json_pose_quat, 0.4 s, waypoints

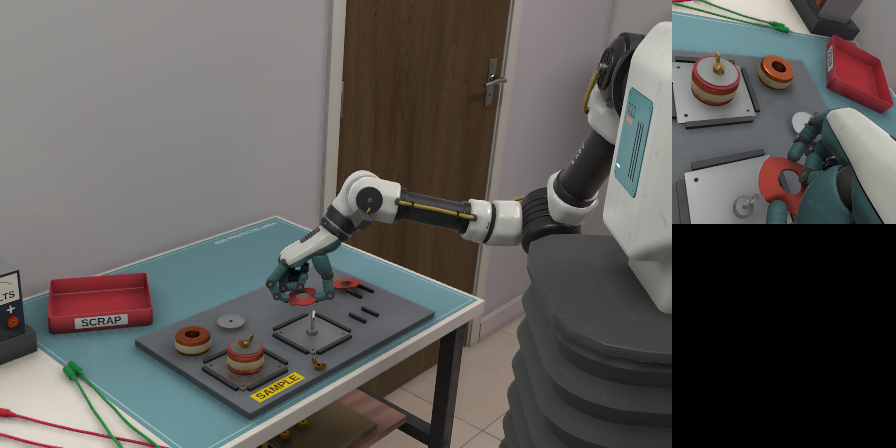R 466 -341 67, -3 18 -98, 99 17 0, 23, tips 16 20 107, 17 74 108, 6 43 72, -10 41 64, -21 39 58. Base. Camera 370 887 719, 3 -93 -38, -100 -5 5
{"arm": {"position": [0.466, -0.341, 0.067], "rotation": [0.067, -0.643, -0.760, -0.059], "gripper": 0.023, "thumb": [0.016, 0.020, 0.107], "index": [0.017, 0.074, 0.108], "middle": [0.006, 0.043, 0.072], "ring": [-0.010, 0.041, 0.064], "little": [-0.021, 0.039, 0.058]}, "base": [0.000, 0.000, 0.000]}

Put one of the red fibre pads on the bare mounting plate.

{"arm": {"position": [0.443, -0.324, 0.067], "rotation": [0.089, -0.672, -0.731, -0.082], "index": [0.017, 0.073, 0.107]}}
